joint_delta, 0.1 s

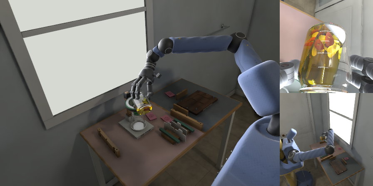R joints 115 32 -97 102 -42 54 86, 653 112 289, -41 65 -65, -8 68 73, 76, tips 0 -52 177, 15 46 178, -15 47 178. Torso joints 462. Base. Camera -103 580 880, 72 -44 -53, -56 -83 -7

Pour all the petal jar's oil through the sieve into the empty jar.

R489501508494503514510485t500524496i500482497m500482497 B500500500
